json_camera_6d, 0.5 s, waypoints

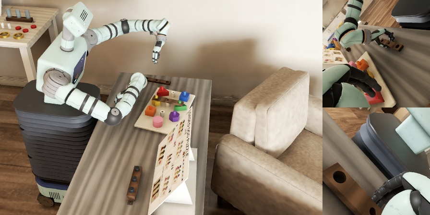R -218 -6 2013, -1 78 62, -99 -10 11, 25, tips 13 21 104, 17 58 105, 4 59 105. L -27 -286 2137, 0 79 62, 29 -59 75, 46, tips 13 -10 105, 18 -68 106, 4 -69 106. Base. Camera 1260, 1 -78 -62
{"right": {"position": [-0.218, -0.006, 2.013], "rotation": [-0.148, 0.614, -0.775, -0.989, -0.099, 0.111], "gripper": 0.025, "thumb": [0.013, 0.021, 0.104], "index": [0.017, 0.058, 0.105], "middle": [0.004, 0.059, 0.105]}, "left": {"position": [-0.027, -0.286, 2.137], "rotation": [-0.958, -0.180, 0.223, 0.286, -0.593, 0.753], "gripper": 0.046, "thumb": [0.013, -0.010, 0.105], "index": [0.018, -0.068, 0.106], "middle": [0.004, -0.069, 0.106]}, "base": [0.000, 0.000, 0.000]}

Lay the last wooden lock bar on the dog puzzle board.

{"right": {"position": [-0.205, -0.049, 1.973], "rotation": [-0.443, 0.555, -0.704, -0.896, -0.286, 0.339], "gripper": 0.010, "thumb": [0.015, 0.042, 0.097], "index": [0.017, 0.044, 0.101], "middle": [0.003, 0.051, 0.103]}, "left": {"position": [-0.028, -0.232, 2.179], "rotation": [-0.956, -0.184, 0.228, 0.293, -0.592, 0.751], "gripper": 0.046, "thumb": [0.013, -0.009, 0.104], "index": [0.018, -0.068, 0.106], "middle": [0.003, -0.069, 0.106]}, "base": [0.000, 0.001, 0.001]}
